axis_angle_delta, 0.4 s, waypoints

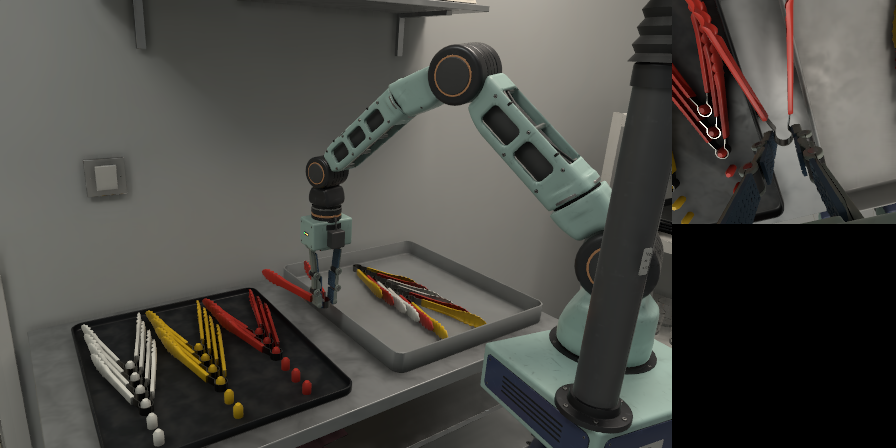R 505 274 105, 1 -1 -100, 17 -99 1, 25. Base. Camera -475 655 614, 88 -36 -31, -37 -93 3

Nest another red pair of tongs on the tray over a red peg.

position: -9.4 11.6 -2.1; rotation: 0.45 0.00 -0.90 1.0; gripper: 0.0
base: 0.0 0.0 0.0
